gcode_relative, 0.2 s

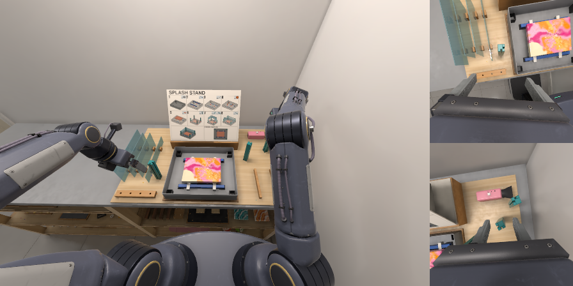R 664 -334 220, 33 -2 -94, -7 -100 -1, 50. L 367 329 261, 25 -7 -97, -26 -96 0, 110. Base. Head 0 47. Camera 52 1 730, 68 0 -73, 0 -100 0

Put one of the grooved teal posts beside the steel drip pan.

T1 G91 G1 X14.2 Y-21.6 Z-11.0 A-0.2 B-1.4 C7.4 S50.0
T2 G91 G1 X0.0 Y-0.3 Z0.1
